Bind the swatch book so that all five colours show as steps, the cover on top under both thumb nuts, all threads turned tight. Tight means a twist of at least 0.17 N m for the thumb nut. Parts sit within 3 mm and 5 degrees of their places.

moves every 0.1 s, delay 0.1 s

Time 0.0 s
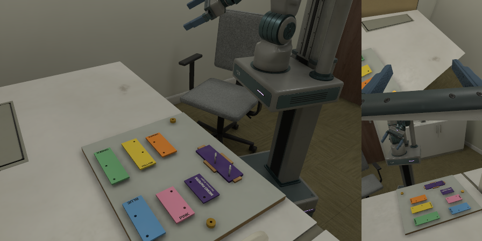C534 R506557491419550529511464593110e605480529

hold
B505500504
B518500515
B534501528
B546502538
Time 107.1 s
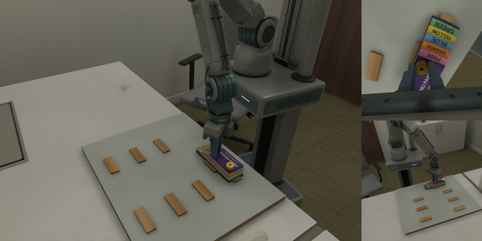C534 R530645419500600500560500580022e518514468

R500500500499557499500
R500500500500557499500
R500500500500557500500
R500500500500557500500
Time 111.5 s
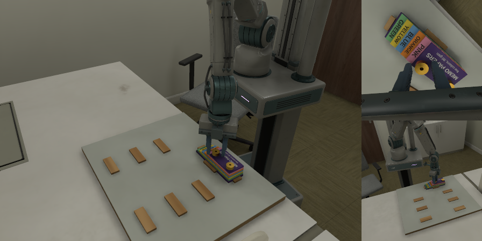C534 R530645419500600500599500488035e529509462

R500500500500444501500
R501500499500444501500e477509511
R500500501500444500500
R499500501500443500500
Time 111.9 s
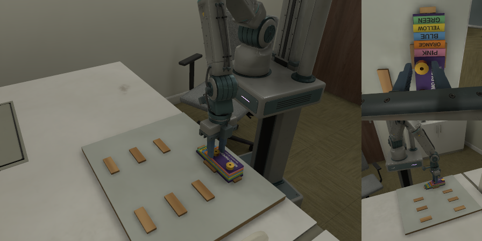C534 R530645418500600500576500565035e520513466

R500500500500443500500
R500500500500444501500
R500500500500444501500
R500500500500443500500
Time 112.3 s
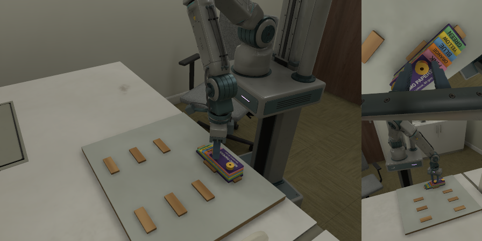C534 R530645419500600500503500600035e511517471

R500500500501443500500
R500500501500443501500
R500500500500443501500e484514509
R500500500500444500500
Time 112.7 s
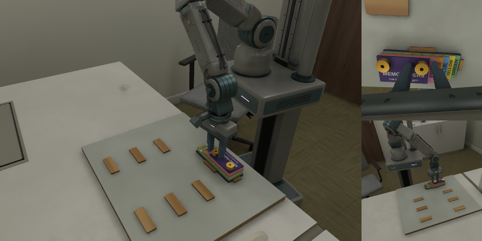C534 R530645419500600500428500569035e505523475

R500500500500444500500
R500500500500447500500
R501500501500466500500
R500500500500491500477
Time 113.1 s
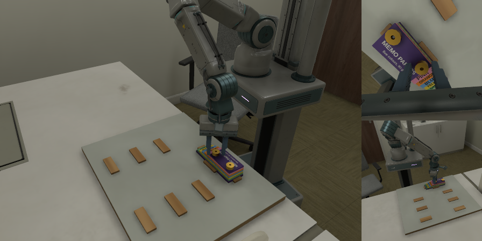C534 R530645419500600500400500496035e499528478

R500500500500521500500e503497497
R500500500500544500500
R500500500500555500500
R500500500500557500500
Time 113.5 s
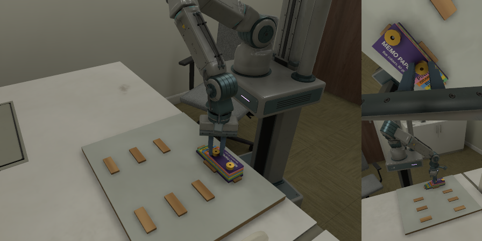C534 R530645419500600500401500516023e500527477

R500500500500557499500
R500500500500557499500e513489493
R500500500500557500500
R500500500500557500500
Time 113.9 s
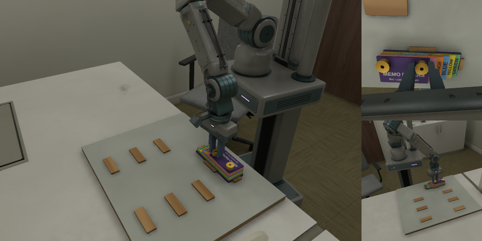C534 R530645419500600500445500584022e506521474

R500500500500557500500
R500500500499557500500
R500500500499557500500
R500500500500557500500
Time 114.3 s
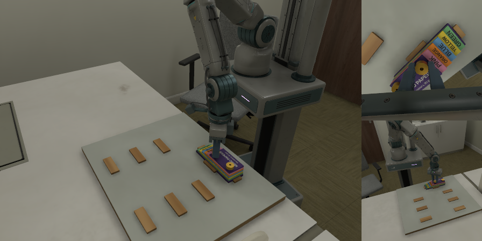C534 R530645419500600500525500597022e514516469

R500500500500556500500
R500500500499556500500e517492492
R500500500499557499500
R500500500499557499500
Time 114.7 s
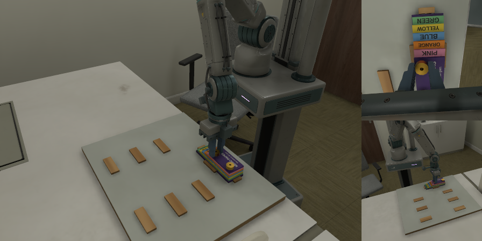C534 R530645419500600500588500547022e522512465

R500500500500557500500
R500500500500557499500
R500500500500557499500
R500500500500556499500
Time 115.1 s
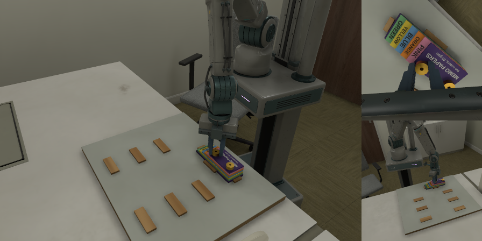C534 R530645419500600500594500465022e530509461

R500500500500556499500
R500500500500556500500
R500500500499557500500
R500500500499557500500
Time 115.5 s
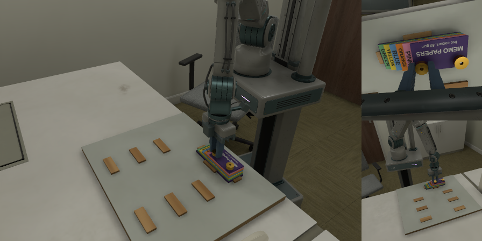C534 R530645419500600500538500408022e538508457

R500500500499556500500
R500500500499556500500
R500500500499556500500
R500501500499557500500
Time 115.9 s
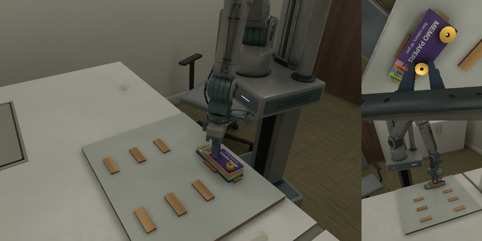C534 R530645419500600500457500410022e547507453

R500501500499557500500e515502493
R500501500499556500500
R500501500499556500500
R500501500500556500500
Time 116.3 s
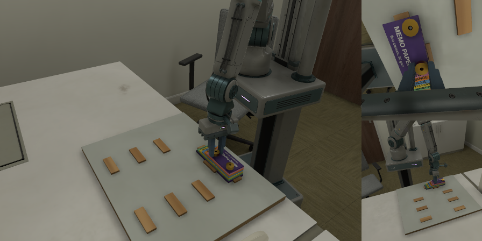C534 R530646419500600500404500471022e554508450

R500501500500557499500
R500501500500553500500
R500501500500533500500
R500501500500512500500
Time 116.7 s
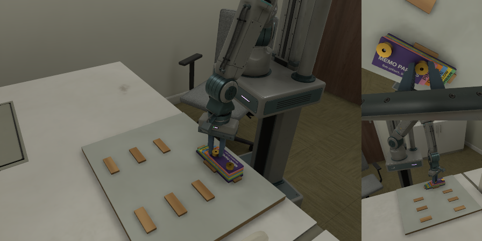C534 R530646419500600500413500550022e562510446

hold
hold
R500501500500477500513
R500500500500453500500
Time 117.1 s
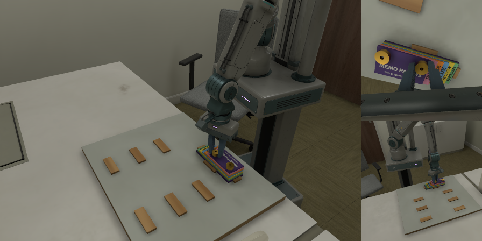C534 R530646419500600500419500559022e564510446

R500500500500443500500
R500499501500443500500e476495510
R500499500500443500500
R499500500500443500500
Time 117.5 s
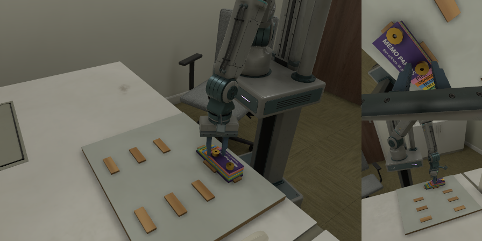C534 R530646419500600500401500489035e556508449

R500500500500443500500
R500500500500444500500
R500500500500444500500
R500500500500444501500
